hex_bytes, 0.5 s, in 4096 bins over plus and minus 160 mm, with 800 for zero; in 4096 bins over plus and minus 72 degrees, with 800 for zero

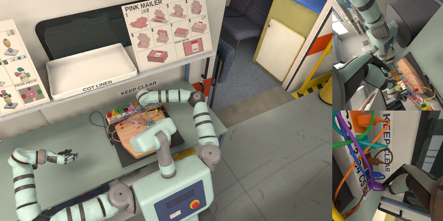R -86 1005 976, 59 72 35, -48 -3 88, 0, tips 11 36 104, 14 44 106, 6 38 53. L -452 898 505, 41 51 75, -88 0 48, 16, tips 13 -19 104, 13 -60 106, 5 -36 62. Base. Camera 1096, -1 76 65, 100 2 0

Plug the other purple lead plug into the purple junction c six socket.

7C48027C3800800800FF77F172A8397D88E58418007F785F7FF806807800800800CC7800800800800800800800800800800800800
